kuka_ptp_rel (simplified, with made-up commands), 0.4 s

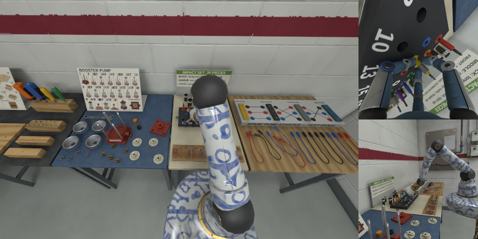R joints -23 40 -18 121 -14 -29 21, 630 72 50, 74 9 -67, 66 10 74, 19, tips 0 -15 145, 16 10 147, -16 9 147. Torso joints 538. Base. Camera 16 153 727, 63 2 -78, 3 -100 0

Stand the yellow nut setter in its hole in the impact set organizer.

PTP_REL {A1 -1.43, A2 -2.05, A3 -1.66, A4 1.64, A5 -1.43, A6 0.40, A7 1.49}
GRIP(24.4)
SET_thumb({thumb_x 0.0, thumb_y -3.6, thumb_z 1.0})
